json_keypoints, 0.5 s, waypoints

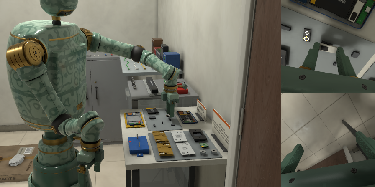R 373 -367 -9, -7 0 -100, 0 100 0, 110. L 552 203 36, 1 0 -100, 51 -86 0, 35. Base. Camera 808 -1204 604, -27 91 -31, 96 28 -1
{"right": {"points": [381.5, -366.7, 110.7, 372.8, -431.9, -8.8, 372.8, -301.9, -9.0]}, "left": {"points": [550.8, 202.3, 156.4, 565.6, 178.8, 36.4, 537.6, 226.5, 36.4]}, "base": [0.0, 0.0, 0.000]}

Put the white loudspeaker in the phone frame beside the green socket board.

{"right": {"points": [381.4, -366.8, 110.8, 372.7, -432.0, -8.8, 372.8, -302.0, -8.9]}, "left": {"points": [464.3, 153.9, 166.9, 488.4, 145.8, 46.8, 439.8, 162.3, 46.9]}, "base": [0.0, 0.1, 0.000]}
